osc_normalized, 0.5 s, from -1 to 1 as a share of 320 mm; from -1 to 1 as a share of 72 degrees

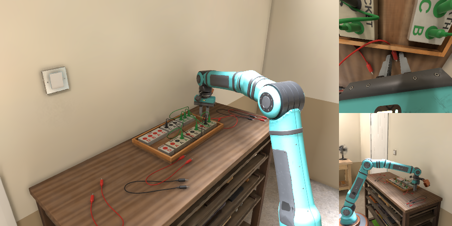R 819 -166 20, -3 3 -100, 80 60 0, 22. Base. Camera -187 695 632, 77 -48 -41, -54 -84 -1

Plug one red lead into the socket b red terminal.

[0.000, 0.003, -0.008, 0.000, 0.000, 0.000, 1.00, 0.000, 0.000, 0.000]
